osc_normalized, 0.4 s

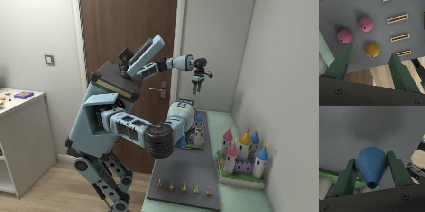R 416 -214 996, 0 -1 -100, -93 -36 1, 48. L 577 284 1113, 0 1 -100, -62 -78 0, 58. Base. Camera 258 -1063 1570, 4 92 -40, 100 -2 5

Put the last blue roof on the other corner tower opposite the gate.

[0.379, 0.442, 0.163, 0.000, 0.000, 0.000, 0.19, 0.000, 0.000, 0.000, 0.000, 0.000, 0.000, -0.06, 0.000, 0.000, 0.000]
